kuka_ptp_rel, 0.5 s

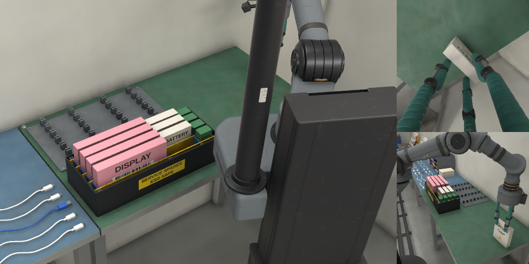R joints 24 -18 63 58 -19 70 33, 691 -118 115, 0 0 -100, 85 52 0, 51. Torso joints 827. Base. Camera -936 491 1187, 75 -18 -64, -19 -98 6

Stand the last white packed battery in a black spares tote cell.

PTP_REL {A1 -0.12, A2 0.15, A3 0.33, A4 -0.33, A5 -0.03, A6 0.10, A7 -0.06}
GRIP(28.5)
